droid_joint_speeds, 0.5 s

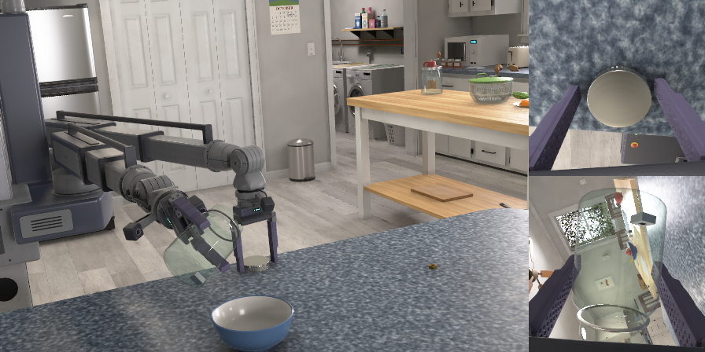R joints 83 110 110 2 -8 -70, 156 -1022 1126, 13 -98 -15, 36 19 -91, 77. L joints -68 223 233 0 -88 168, 375 -635 924, 1 -4 -100, -98 -17 -1, 80. Torso joints 674. Camera -114 -1927 1451, 36 90 -23, 92 -39 -7

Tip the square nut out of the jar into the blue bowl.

[0.00, 0.000, 0.000, 0.00, 0.00, 0.00, 0.16, 0.00, -0.023, -0.023, 0.00, 0.63, -0.01, 0.00, 0.000]
